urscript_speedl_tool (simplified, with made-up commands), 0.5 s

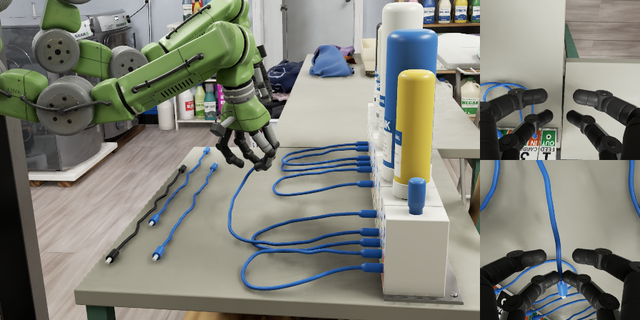R 16 370 1163, 17 96 22, -80 0 60, 26, tips 18 -21 130, 18 21 130, -18 10 145, -18 -8 144. L 46 328 1602, 29 96 -5, 17 0 99, 26, tips 18 21 131, 18 -21 130, -18 -16 146, -18 16 146. Base. Camera 463, -1 29 96, 100 4 0

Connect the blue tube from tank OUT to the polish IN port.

right: speedl(in_tool([0.007, -0.136, 0.011, 0.30, 0.00, 1.05]), a=5)
right: rq_move(202)
right: set_thumb([0.000, 0.000, 0.000])
right: set_index([0.000, 0.000, 0.000])
right: set_middle([0.000, 0.000, 0.000])
right: set_ring([0.000, 0.000, 0.000])
left: speedl(in_tool([0.000, 0.000, 0.000, 0.00, 0.00, 0.00]), a=5)
left: rq_move(202)
left: set_thumb([0.000, 0.000, 0.000])
left: set_index([0.000, 0.000, 0.000])
left: set_middle([0.000, 0.000, 0.000])
left: set_ring([0.000, 0.000, 0.000])
set_base([0.000, 0.000, 0.000])
